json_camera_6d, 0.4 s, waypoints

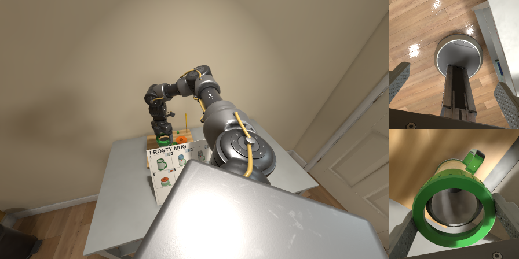R -184 54 835, 0 76 64, 88 30 -37, 92. L -341 230 79, 0 76 65, 39 -60 70, 110. Base. Head -67 40. Camera 762, 0 -76 -65
{"right": {"position": [-0.184, 0.054, 0.835], "rotation": [0.476, -0.569, 0.671, 0.879, 0.304, -0.366], "gripper": 0.092}, "left": {"position": [-0.341, 0.230, 0.079], "rotation": [-0.921, -0.252, 0.297, 0.389, -0.596, 0.702], "gripper": 0.110}, "base": [0.000, 0.000, 0.000], "head": [-1.170, 0.703]}

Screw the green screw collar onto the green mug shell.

{"right": {"position": [-0.184, 0.063, 0.842], "rotation": [0.476, -0.569, 0.671, 0.879, 0.305, -0.366], "gripper": 0.076}, "left": {"position": [-0.341, 0.230, 0.079], "rotation": [-0.921, -0.252, 0.297, 0.389, -0.596, 0.702], "gripper": 0.110}, "base": [0.000, 0.000, 0.000], "head": [-1.167, 0.702]}
